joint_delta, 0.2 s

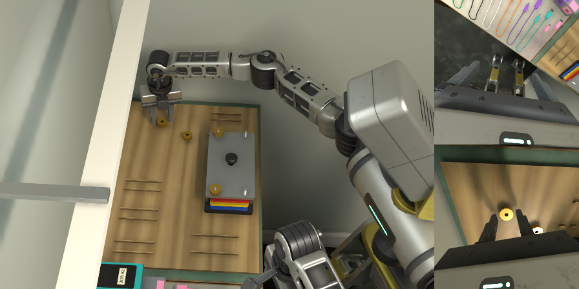R joints 76 73 -84 48 -88 82 -110, 401 -640 861, -1 0 -100, -100 9 1, 40. L joints 109 30 -82 111 -68 100 -95, 347 75 1076, 0 0 -100, 0 -100 0, 110. Torso joints 383. Base. Camera 655 486 2103, -23 -60 -76, -95 31 4

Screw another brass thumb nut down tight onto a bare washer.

R484496499494508484497500 L500500500501500500500500 B500500500
